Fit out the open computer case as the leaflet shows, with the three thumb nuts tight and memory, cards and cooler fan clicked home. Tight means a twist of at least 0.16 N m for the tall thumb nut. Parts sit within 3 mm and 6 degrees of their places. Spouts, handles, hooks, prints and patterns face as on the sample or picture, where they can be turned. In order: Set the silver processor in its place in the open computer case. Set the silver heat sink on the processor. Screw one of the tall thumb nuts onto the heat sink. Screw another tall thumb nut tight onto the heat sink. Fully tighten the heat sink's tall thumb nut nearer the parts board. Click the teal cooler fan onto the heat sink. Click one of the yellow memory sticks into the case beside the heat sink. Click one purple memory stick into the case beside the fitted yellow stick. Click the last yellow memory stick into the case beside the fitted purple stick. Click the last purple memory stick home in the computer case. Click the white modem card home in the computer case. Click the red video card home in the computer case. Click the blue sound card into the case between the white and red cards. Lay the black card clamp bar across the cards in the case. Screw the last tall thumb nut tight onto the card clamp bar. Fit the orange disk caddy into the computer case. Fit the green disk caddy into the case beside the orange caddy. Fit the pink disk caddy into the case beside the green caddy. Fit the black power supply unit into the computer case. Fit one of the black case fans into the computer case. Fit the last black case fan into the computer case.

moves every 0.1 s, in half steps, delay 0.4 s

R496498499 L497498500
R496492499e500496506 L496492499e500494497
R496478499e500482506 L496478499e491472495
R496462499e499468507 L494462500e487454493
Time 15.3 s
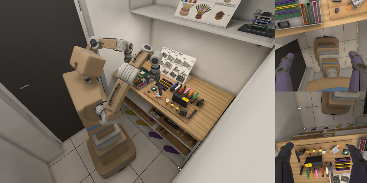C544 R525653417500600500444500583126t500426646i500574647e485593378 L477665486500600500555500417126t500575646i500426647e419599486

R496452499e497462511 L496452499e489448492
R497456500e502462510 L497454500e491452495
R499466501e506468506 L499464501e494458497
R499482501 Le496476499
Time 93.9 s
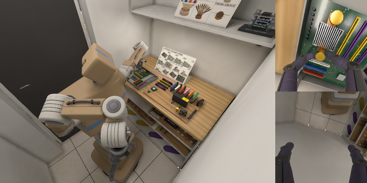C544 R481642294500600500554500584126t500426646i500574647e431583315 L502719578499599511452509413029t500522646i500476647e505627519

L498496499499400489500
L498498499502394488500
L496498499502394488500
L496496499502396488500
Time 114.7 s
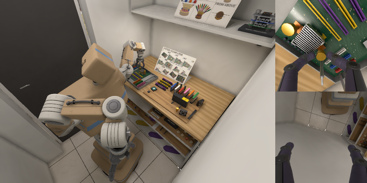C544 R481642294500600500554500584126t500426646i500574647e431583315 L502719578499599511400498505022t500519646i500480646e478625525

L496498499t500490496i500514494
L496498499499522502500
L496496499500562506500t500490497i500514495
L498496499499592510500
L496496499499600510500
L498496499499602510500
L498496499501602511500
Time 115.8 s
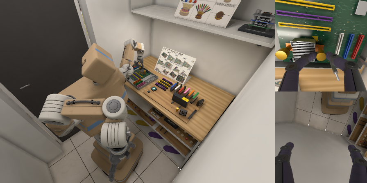C544 R481642294500600500554500584126t500426646i500574647e431583315 L502719578499599511441491580019t500518646i500482646e482620524

Lt500493498i500508498
L499498498499518502500t500487495i500517494
L498498499500552506500t500478489i500530485
L498496499500576508500t500469482i500542474
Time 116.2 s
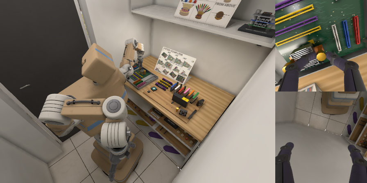C544 R481642294500600500554500584126t500426646i500574647e431583315 L502719578499599512464489593020t500518646i500482646e482619523

L499496498499582510500t500473486i500536480
L499496498500564506500
L499496498501532502500t500472485i500537479
Lt500469482i500541474
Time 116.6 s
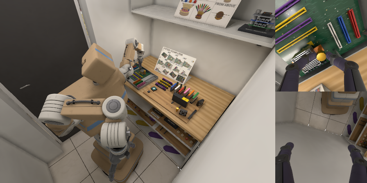C544 R481642294500600500554500584126t500426646i500574647e431583315 L502719578499599511496489599017t500517646i500484646e484619522

L499496498500500500500t500468481i500542473
hold
hold
L499496498501542504500
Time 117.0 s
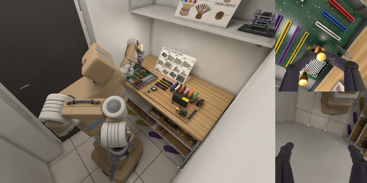C544 R481642294500600500554500584126t500426646i500574647e431583315 L502719579499599512526489596017t500517646i500484646e486618522

L499496498500578508500
L499496496500556506500
L499496496499520502500
hold
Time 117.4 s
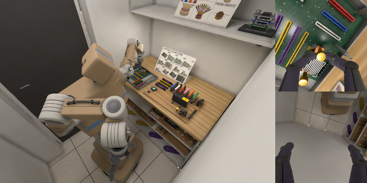C544 R481642294500600500554500584126t500426646i500574647e431583315 L502719579499599512538490592016t500517646i500484646e487618522

hold
L497496497501542504500
L497496495500578508500
L497496495500558506500
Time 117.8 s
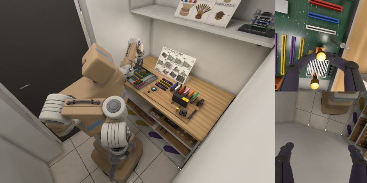C544 R481642294500600500554500584126t500426646i500574647e431583315 L502719579499599511560492580016t500517645i500484646e489617521

L497496495499522502500
hold
hold
L497496495499542504500
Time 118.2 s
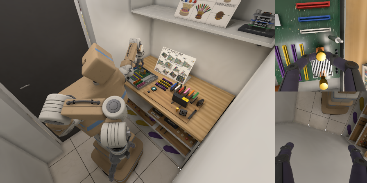C544 R481642294500600500554500584126t500426646i500574647e431583315 L502720579499599512585495553016t500516645i500483646e491617520

L497496495500578508500
L497496495500558508500
L495496494499520504500
hold
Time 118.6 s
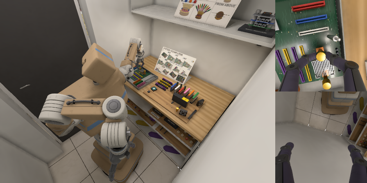C544 R481642294500600500554500584126t500426646i500574647e431583315 L502719579500599512591496541016t500516645i500483646e492617520

L495496496500502500500i500543471
hold
hold
L495496494498542506500
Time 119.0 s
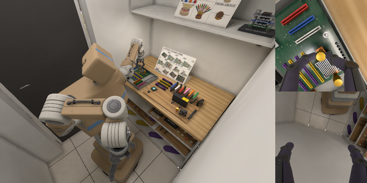C544 R481642294500600500554500584126t500426646i500574647e430583315 L502719579499599511599499516016t500516645i500483646e494618520

L495496494499578510500
L495496496500558506500
hold
hold
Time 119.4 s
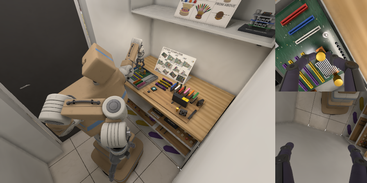C544 R481642294500600500555500584126t500426646i500574647e430583315 L502719579499599511600500504016t500516645i500483646e494618520

hold
L495494496500544506500
L495494496499580510500
L495496496500558508500
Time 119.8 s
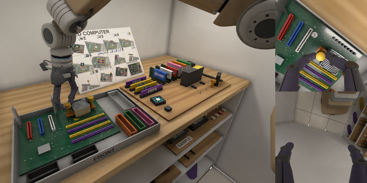C529 R723498320500600500421500561126t500426646i500574647e698439270 L440576363489599501529503596016t500516645i500483646e498474352

hold
Lt500471484i500545470
L501494494500502500500
hold
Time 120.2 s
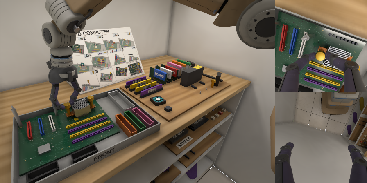C529 R723498320500600500421500561126t500426646i500574647e698439271 L440576363489599500561507579016t500515644i500482646e499476354

hold
L501496494496544501500
L501496494491580502500
L499494496493560503500
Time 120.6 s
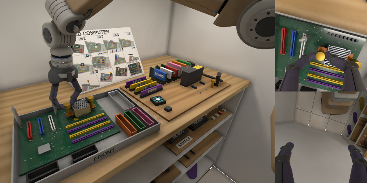C529 R723498320500600500421500561126t500426646i500574647e698439270 L440576363489599500563506578016t500515644i500482647e499476354

hold
hold
hold
Lt500478489i500536479
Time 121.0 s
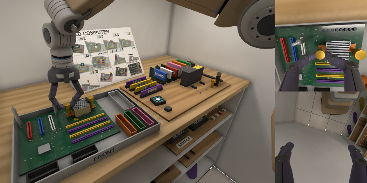C529 R723498319500600500421500561126t500426646i500574647e698439271 L441576362489599500586509550015t500515644i500483646e499477356

Lt500492497i500514495
Lt500501500i500499500
Lt500503500i500497500
Lt500504500i500496500
hold
L500496498500500500500
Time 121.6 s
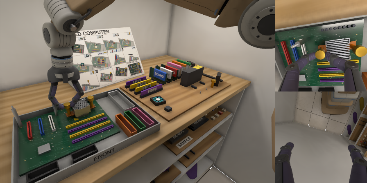C529 R723498320500600500421500561126t500426646i500574647e697439271 L441575362489599500587509548018t500516645i500482647e499478357

Li500498500
Lt500502501
L500486498501500496500e495494485
L500474498500500492500t500502501e490488471
L498468498501500486500t500502500e485496464
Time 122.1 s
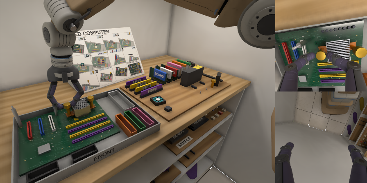C529 R723498320500600500421500561126t500426646i500574647e697439271 L440575363489599500587510548026t500520645i500478647e500478357

L499470496500500484500e481508465
L499480496501500488500t500501500
hold
hold
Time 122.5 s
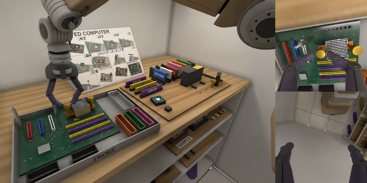C529 R723498320500600500421500561126t500426646i500574647e697439271 L440571363495600500588504548029t500523646i500477647e498476351

hold
L504488499500474500500t500501500
L508478502500448500500
L511476505500428500500
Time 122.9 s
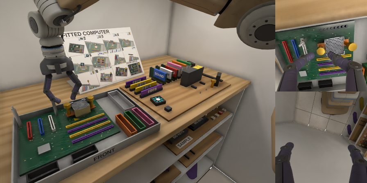C529 R723498320500600500421500561126t500426646i500574647e697439271 L440569363500600501588499548030t500524646i500477647e496477348

L511484505500416500500e506478491
L511490505500410500500
L513492505500408500500
L513494507500408500500
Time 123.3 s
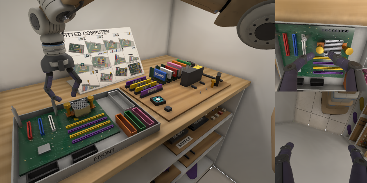C529 R723498320500600500421500561126t500426646i500574647e697439271 L442566364500600500567500574031t500524646i500477647e498473348

L511496506500408500500
L511496506500408500500
L513496505500410500500
L513496505500408500500
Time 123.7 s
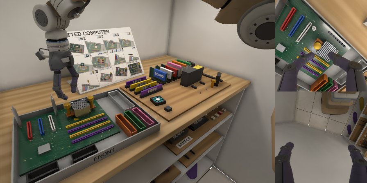C529 R723498320500600500421500561126t500426646i500574647e698439271 L444565366500600500505500600031t500525646i500477647e498469346

L511496505500406500500
L511498506500408500500
L513498507500408500500
L513498505502410500500
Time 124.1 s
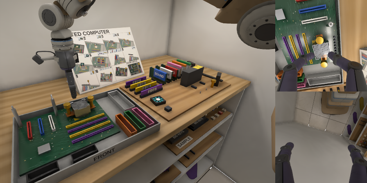C529 R723498320500600500421500561126t500426646i500574647e698439271 L447565367499600500439500579031t500525646i500477647e498468344

L511498505502408500500
L511496505500408498500
L511496506500406498500
L511498506500408500500
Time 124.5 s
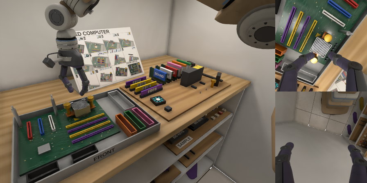C529 R723498320500600500421500561126t500426646i500574647e697439271 L449565369499600500402499522031t500525646i500477647e497469341

L513498505500408500500
L513498505500410500500
L511498505502408500500
L511498506502408498500
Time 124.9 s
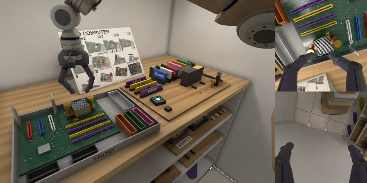C529 R723498320500600500421500561126t500426646i500574647e697439271 L451565371499600500412499453031t500525646i500477647e495472339

L513498505500408498500
L513500505500408500500
L513502507500410500500
L511506505502410498500e494520501
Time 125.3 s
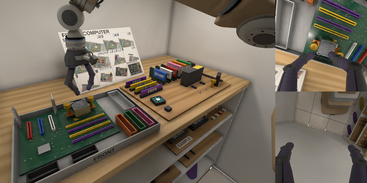C529 R723498320500600500421500561126t500426646i500574647e697439271 L454565373499600500462500408031t500525646i500477647e493475336

L511510505502410498500e498510502
L510514502500426500500e499508504
L508516502500448500500
L504510501500472500500
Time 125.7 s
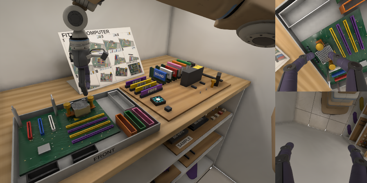C529 R723498320500600500421500561126t500426646i500574647e697439271 L456566375499600500529500404031t500525646i500477647e492480335

hold
hold
L501496496502500500500
hold
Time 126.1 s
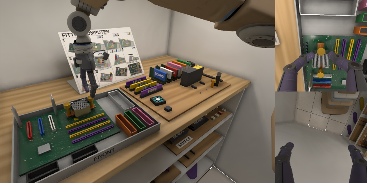C529 R723498320500600500421500561126t500426646i500574647e697439271 L458569376499600500565500424031t500525646i500477647e491482336

hold
L500508498
L502520498
L501522496
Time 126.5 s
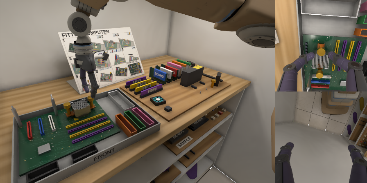C529 R723498320500600500421500561126t500426646i500574647e697439271 L458569375499600500565501424031t500525646i500477647e491482335

L501520496
L500512498
L502502498498500498500
hold
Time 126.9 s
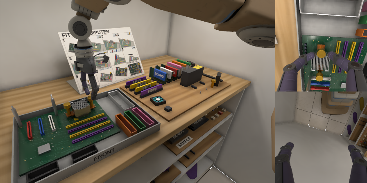C529 R723498320500600500421500561126t500426646i500574647e697439271 L458573375499600500565501424031t500525646i500477647e491484335

L501496496500500500500
hold
hold
Lt500495500i500506499
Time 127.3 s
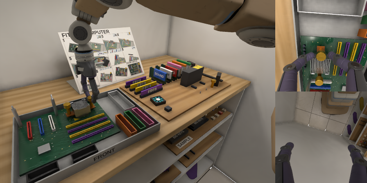C529 R723498320500600500421500561126t500426646i500574647e697439271 L458575376500600500565499424031t500525646i500477647e491485337

hold
Li500506500
Lt500495500i500505500
Li500499500
